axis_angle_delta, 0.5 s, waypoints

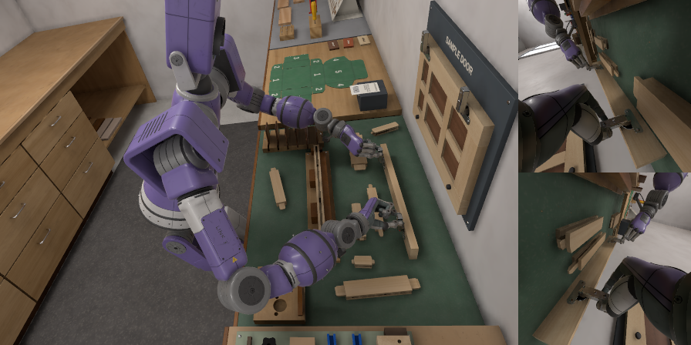R 547 -98 80, 93 1 -38, -2 100 -1, 4, tips 15 34 124, 15 63 125, 7 45 63, -11 43 56. L 543 205 79, 93 1 -37, -1 100 -2, 4, tips 14 -34 124, 15 -63 126, 6 -45 63, -10 -43 56. Base. Camera 352 -750 908, -18 72 -67, 98 8 -19

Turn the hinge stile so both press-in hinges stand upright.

right position: -0.1 0.0 1.3; rotation: -0.72 0.65 -0.23 0.3; gripper: 1.9; thumb: 0.1 -1.3 0.0; index: 0.0 0.9 0.0; middle: 0.0 -0.1 0.6; ring: 0.0 -0.1 0.5
left position: -0.2 0.1 1.6; rotation: 0.46 0.89 0.05 0.1; gripper: 1.8; thumb: 0.1 1.1 0.0; index: 0.0 -1.0 -0.1; middle: 0.0 0.0 0.2; ring: 0.0 0.1 0.5
base: 0.0 0.0 0.0
